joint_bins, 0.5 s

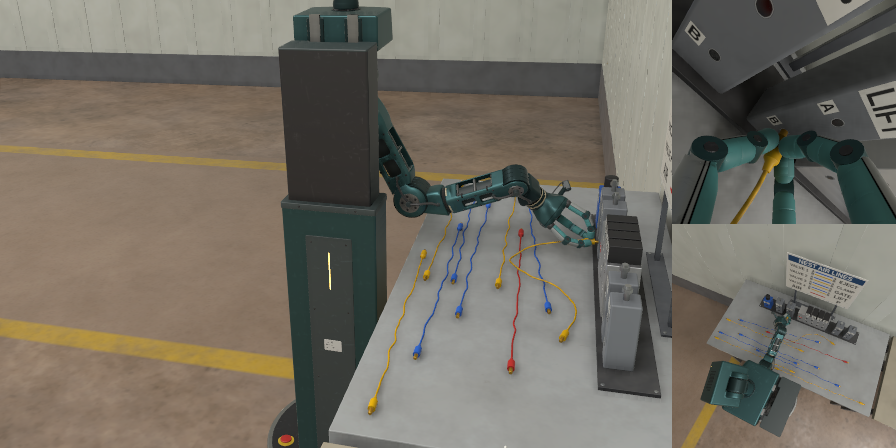R joints 90 20 91 29 -73 53, 114 -595 56, -14 -85 -51, -90 -11 43, 6, tips 0 -14 152, 4 2 147, -14 8 151. Torso joints 663. Base. Camera -1704 -534 874, 87 29 -40, 30 -95 -4

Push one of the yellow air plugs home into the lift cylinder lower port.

128 127 130 128 127 129 0 129 117 133 131 131 131 117 139 136 128 128 128 128
